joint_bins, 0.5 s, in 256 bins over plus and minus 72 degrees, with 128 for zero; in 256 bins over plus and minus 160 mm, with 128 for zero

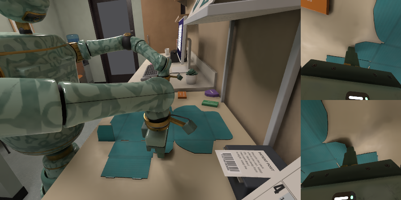R joints 100 36 -105 83 -107 84 -152, 555 -193 24, 0 12 -99, -12 -99 -11, 0. L joints 107 28 -119 81 124 -79 70, 560 189 12, 1 2 -100, -2 -100 -2, 0. Torso joints 303. Base. Camera 590 -533 364, -13 90 -42, 99 11 -9

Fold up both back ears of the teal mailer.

119 136 146 130 147 117 128 0 128 128 128 128 128 128 128 0 128 128 128 128
